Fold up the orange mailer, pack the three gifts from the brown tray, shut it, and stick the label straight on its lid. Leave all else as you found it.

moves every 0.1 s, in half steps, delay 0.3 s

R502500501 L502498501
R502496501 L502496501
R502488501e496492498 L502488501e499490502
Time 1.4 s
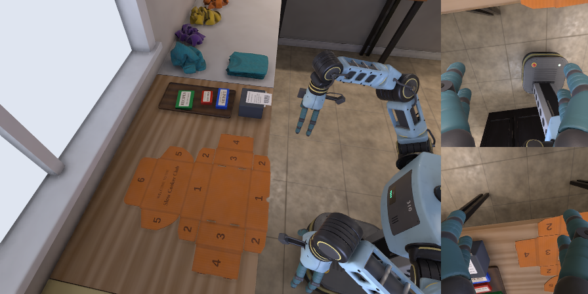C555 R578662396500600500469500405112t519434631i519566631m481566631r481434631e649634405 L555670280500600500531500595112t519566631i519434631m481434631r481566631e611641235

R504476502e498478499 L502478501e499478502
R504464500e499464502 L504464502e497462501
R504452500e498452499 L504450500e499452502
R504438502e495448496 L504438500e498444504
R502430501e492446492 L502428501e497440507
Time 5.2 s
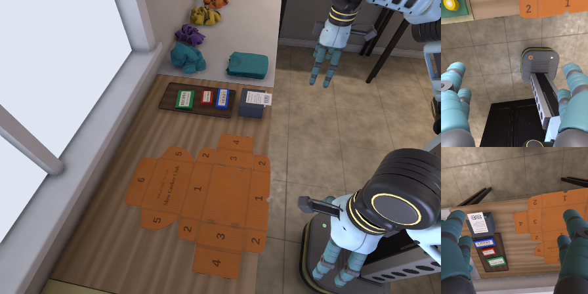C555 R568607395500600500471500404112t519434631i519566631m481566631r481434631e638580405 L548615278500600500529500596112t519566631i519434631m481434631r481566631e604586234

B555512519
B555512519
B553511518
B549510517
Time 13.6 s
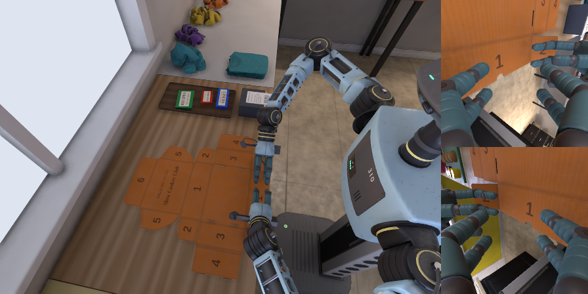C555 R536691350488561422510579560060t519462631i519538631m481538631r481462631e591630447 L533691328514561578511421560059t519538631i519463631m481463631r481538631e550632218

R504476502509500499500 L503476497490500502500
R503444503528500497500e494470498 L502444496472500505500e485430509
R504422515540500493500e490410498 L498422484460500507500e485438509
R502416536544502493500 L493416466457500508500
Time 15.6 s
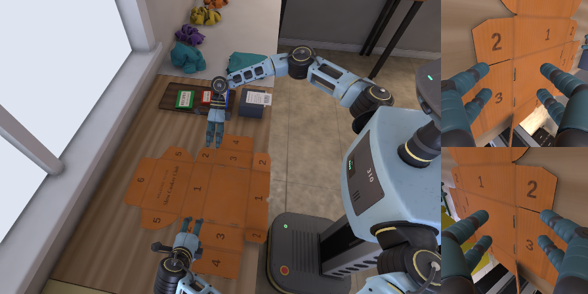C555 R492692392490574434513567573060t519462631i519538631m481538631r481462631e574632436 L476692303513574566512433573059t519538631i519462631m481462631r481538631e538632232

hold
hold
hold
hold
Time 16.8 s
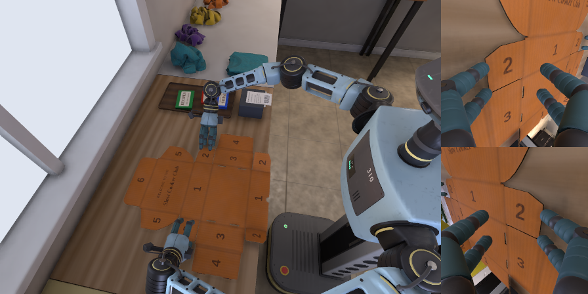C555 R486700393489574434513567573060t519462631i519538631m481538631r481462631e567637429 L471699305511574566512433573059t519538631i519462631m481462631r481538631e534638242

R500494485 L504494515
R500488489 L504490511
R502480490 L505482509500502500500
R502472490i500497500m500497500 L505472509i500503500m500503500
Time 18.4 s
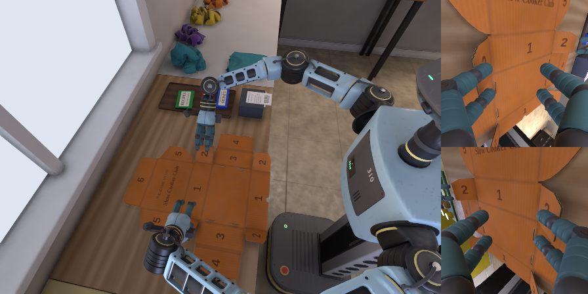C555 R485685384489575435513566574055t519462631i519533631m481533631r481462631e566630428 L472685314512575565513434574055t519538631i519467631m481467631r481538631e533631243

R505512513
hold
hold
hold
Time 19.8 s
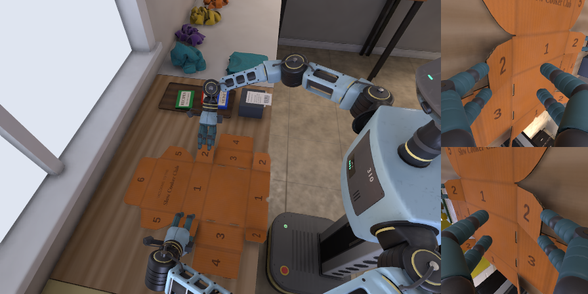C555 R486693390488574434513567573060t519462631i519539631m481539631r481462631e568635430 L472693308511575566512433573060t519538631i519462631m481462631r481538631e534634241

R492456438m500498501 L513456562i500501501
R490468428i500498501m500497501 L515466572m500502500
R489478424 L514476578m500502500
R489490424i500499501 L515488576
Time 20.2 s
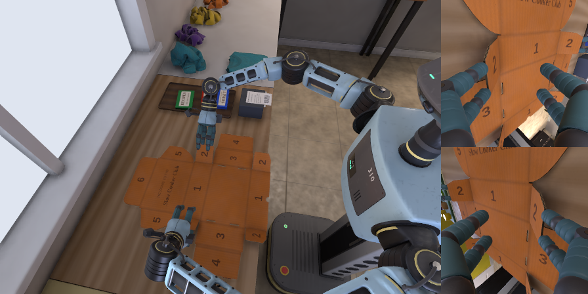C555 R485687385488575435513566574061t519462631i519539631m481540631r481462631e567631429 L473687313511575565512434574060t519538631i519461631m481461631r481538631e534631242

R490496428 L515494572
R494506432i500500499 L517506566
R494516439 L515516561504500502500
R494526447488500503500 L512526553513500499500i500501500
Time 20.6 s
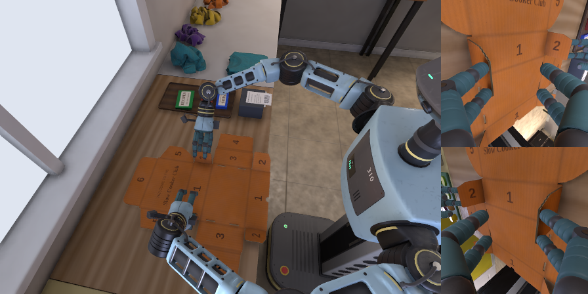C555 R483684374489575434514567573060t519462631i519538632m481538632r481462631e564629426 L474684325511575565512434574060t519538631i519462631m481462631r481538631e532629246

R495534456476502505500 L510534543523500497500
R496542468466500507500m500499499 L506540531535500495500m500500501
R498546480460500507500 L506546522540500493500m500499500
R500548489462500508500 L504548511540500493500i500501499
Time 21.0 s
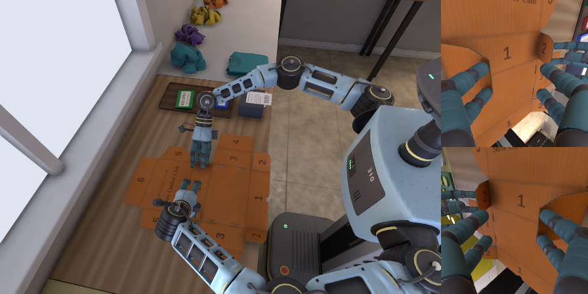C555 R481686364488573432513569572060t519462631i519538631m481538632r481462631e561631421 L476686334512573568512431572060t519538631i519461632m481462631r481538631e531631251

R502546496465502507500m500501500 L503546503535500493500
R504532500476502505500 L503532499526498496500
R504514502488502503500i500501501 L503512499512498498500
R504476500509500499500 L503476499490498502500i500499500
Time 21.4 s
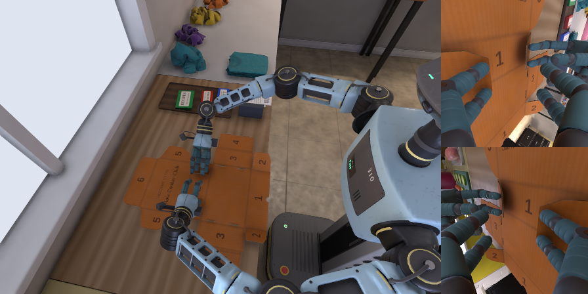C555 R480693360486558419510582557059t519462631i519537631m481537631r481462631e561641421 L477693338514557581510418556059t519538631i519463631m481462631r481538631e531641252

R503444503528500495500e493434506 L502444496472500505500
R507420514540500493500e492404508 L501420483459500509500e487406494
R513412532544500493500 L502412464457500508500
R541418561537500494500 L520418428463500506500
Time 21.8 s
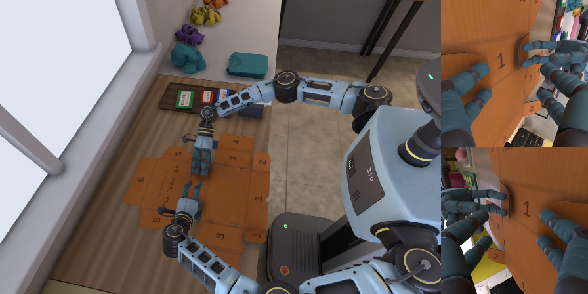C555 R480695360485553417510585552060t519462631i519538631m481537631r481462631e562646420 L477694338514553584509415552059t519538631i519463631m481462631r481538631e532646252

R574434586528500495500 L542436396472500505500
R608466599517500496500 L568466372481500503500
R629494595510500498500 L592494367
R646518576 L613516379e584496371
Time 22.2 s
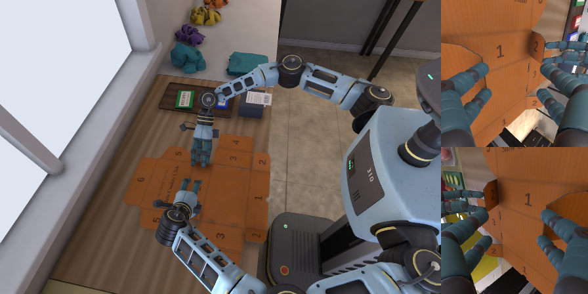C555 R485681368487572431513570570060t519462631i519538632m481538631r481462631e565628427 L478681329511571569512430570060t519538631i519462631m481462631r481538631e533629245

R655528556 L627528396e593502381
R663528526 L645530421
R670524504 L659526440
R674520485 L669522455
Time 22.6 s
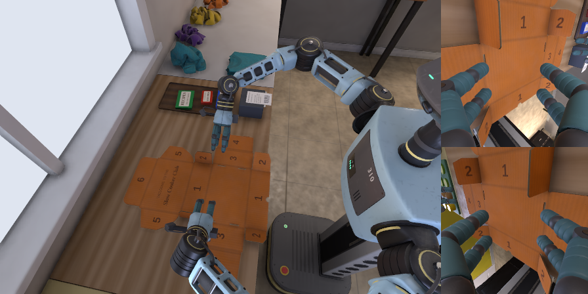C555 R503681380487575435514567573060t519462631i519538632m481538631r481462631e579625439 L491681311510574566513433573060t519538631i519462631m481462631r481538631e541626229

R666518478 L665518464
R623512481 L623512477
R573506488 L573508488
hold
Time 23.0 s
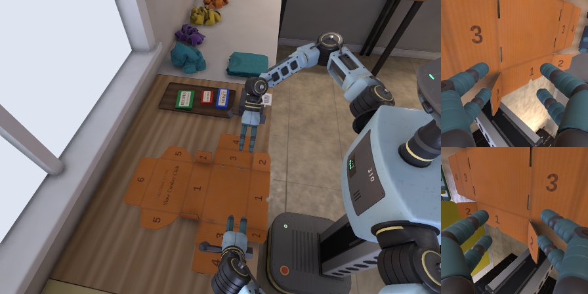C555 R532685381487575435514566573060t519462631i519538632m481538631r481462631e606629451 L518685301510574566513433573060t519538631i519462631m481462631r481538631e563629208

hold
hold
hold
hold
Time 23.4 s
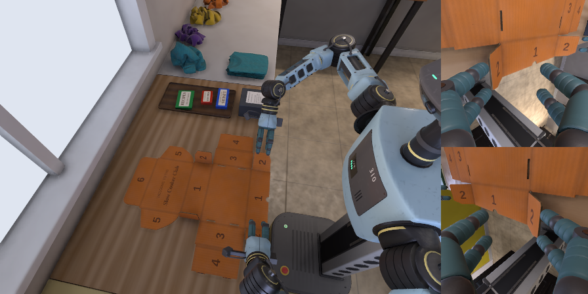C555 R540686379487575435514567573060t519462631i519538632m481538631r481462631e613631452 L526686299511574566512433573060t519538631i519462631m481462631r481538631e569631205

hold
R503500499 L503498497
hold
R504500500
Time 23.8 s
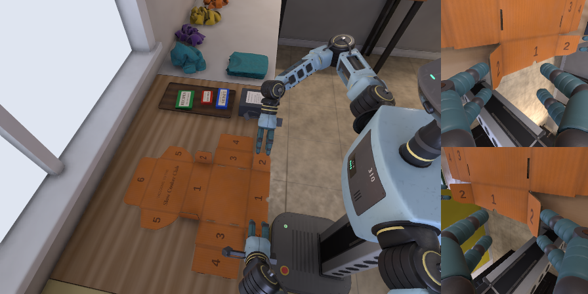C555 R541686379488575435513567573060t519462631i519538632m481538631r481462631e613631452 L527686299511574566513433573060t519538631i519462631m481462631r481538631e569631205

hold
hold
hold
hold
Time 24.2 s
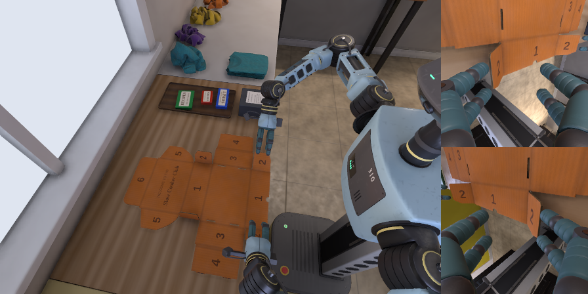C555 R541686379488575435514567573060t519462631i519538632m481538631r481462631e613631452 L527686299511574566513433573060t519538631i519462631m481462631r481538631e569631205

R500504496500498500500 L501506507
R498510488 L503510514500502500500
R497512486 L503514519
R498512484e484492497 L503512519
R500504485e487492499 L504504517
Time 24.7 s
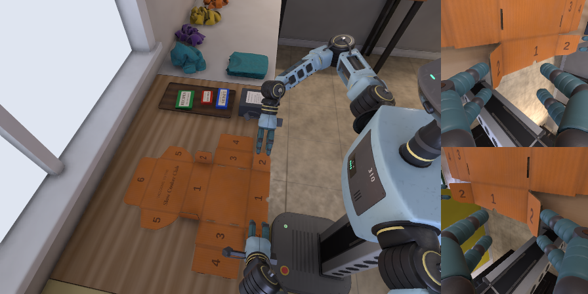C555 R541687379488575434513567573060t519462631i519538632m481538631r481462631e612631452 L527687300511574566513433573060t519538631i519462631m481462631r481538631e569631205

R501494483e487492499 L506494518
R498482469e476488494 L509482530m500501500
R495474452 L512472549e468484519
R491474435 L514474565i500500501e456480527
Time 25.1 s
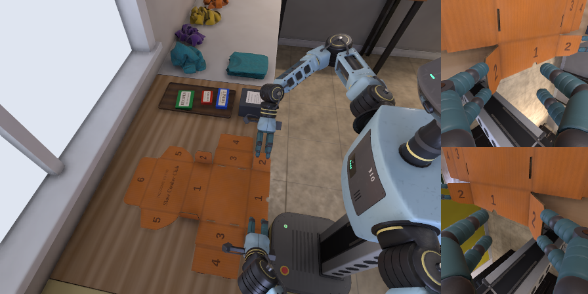C555 R540688377488575434513567574060t519462631i519539631m481538631r481462631e611630452 L527688302512574566513433573060t519538631i519462631m481461631r481538631e566631206

R488482425i500499500 L516482574i500500501e445474537
R489494424m500502501 L515492576
R491504424 L513498571
R491512429i500502500m500505501 L513508566
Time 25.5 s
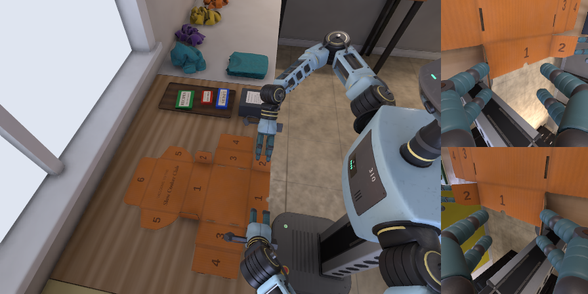C555 R539684370488575435513566574059t519462631i519537631m481536631r481462631e606627451 L528684309512575565513434574059t519538631i519462631m481462631r481538631e562629209

R493518434495500502500m500502500 L515516561504500500500
R495526446486500503500i500502500m500500499 L514526554513500499500
R497534455474500504500m500499500 L512532544524500495500
R498540469465500507500m500499500 L508540532535500495500
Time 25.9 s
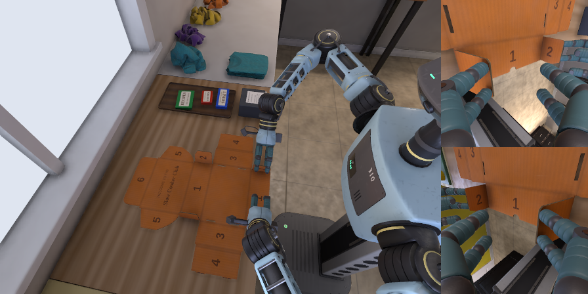C555 R537684359489575435513566574059t519462631i519537631m481539632r481462631e596624448 L530685320512575565513433574060t519538631i519462631m481462631r481538631e554626215

R498546480459500509500 L507546520540500493500
R500548489460500507500 L504548511540498493500
R499544497465500507500 L501546503535498495500
R500532500476502505500 L501532498525498498500
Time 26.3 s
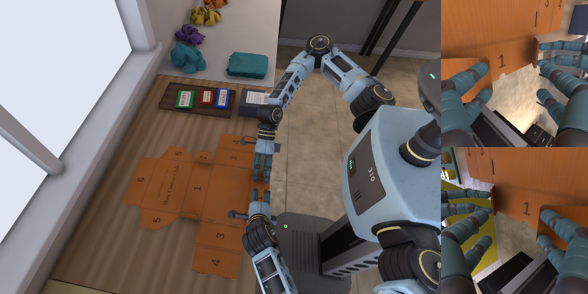C555 R536690351488566426511575565061t519462631i519539631m481538631r481462631e591628447 L532690328514566574512425565060t519538631i519462631m481462631r481538631e549629219

R502512501489502504500 L501514498512498498500
R502478501511500500500i500500499 L501478498490500502500i500500499
R503444503528500495500 L502444496472500505500
R504422515540500493500i500499500e486444498 L498420484460500507500e489410506
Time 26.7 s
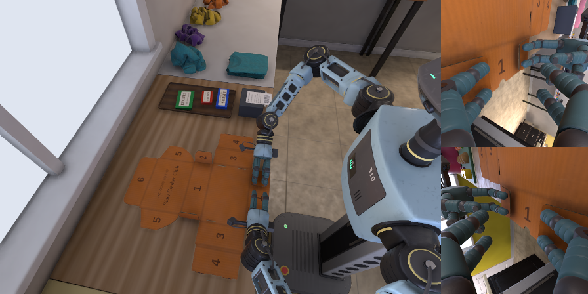C555 R536696350486551415509586550060t519462631i519538631m481538631r481462631e594639448 L532696329515551585509414550059t519538631i519463631m481462631r481538631e552639217

R503414534544502493500i500500501 L493414466457500508500i500499500m500499500
R488422569537502494500e522436505 L465422439462498508500
R466436601528502497500e526442505 L435438418472500505500
R440464620517500496500e520466504 L405466407481500503500e520488485
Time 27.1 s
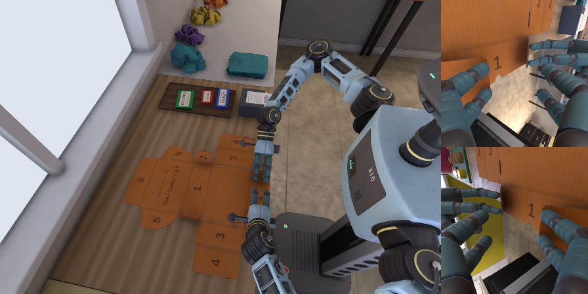C555 R536688351488562423510578561060t519462631i519538631m481538631r481462631e593633448 L532688327514562577511422561059t519538631i519463631m481462631r481538631e551633217

R424492626510500498500 L387492404e506498496
R420518631 L382518404
R427536634 L387534399
R446546640 L403546386
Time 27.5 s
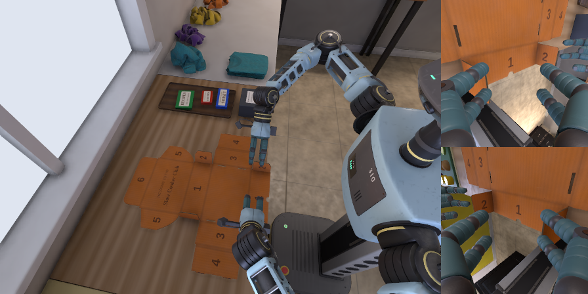C555 R531679367488573433513568572060t519462631i519538631m481538631r481462631e597625449 L522680315512573567513432572060t519538631i519462631m481462631r481538631e555626214

R466552644 L422552373
R484554650 L435556361
R494554645 L445554363
R498542610 L463540399
